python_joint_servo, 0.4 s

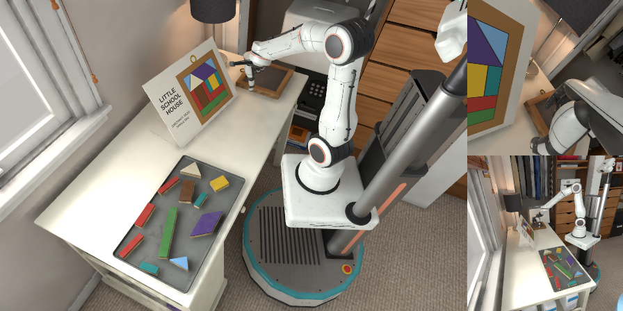R joints 56 6 124 -65 27 69, 321 -500 863, -3 -9 -100, 12 -99 9, 52, tips 21 16 177, 21 116 178, 9 62 105, -14 57 94, -31 56 85. Torso joints 404. Base. Camera 388 651 1760, 0 -61 -79, -100 -3 3
arm.servo_j([0.981, 0.102, 2.157, -1.141, 0.464, 1.207])
arm.gripper.move(0.052)
arm.move_thumb(0.021, 0.016, 0.177)
arm.move_index(0.021, 0.116, 0.178)
arm.move_middle(0.009, 0.062, 0.105)
arm.move_ring(-0.014, 0.057, 0.094)
arm.move_little(-0.031, 0.056, 0.085)
torso.move(0.404)
base.move(0.000, 0.000, 0.000)

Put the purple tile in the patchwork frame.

arm.servo_j([0.784, -0.045, 2.316, -1.172, 0.614, 1.281])
arm.move_thumb(0.021, 0.017, 0.177)
arm.move_middle(0.008, 0.062, 0.105)
arm.move_little(-0.030, 0.056, 0.085)
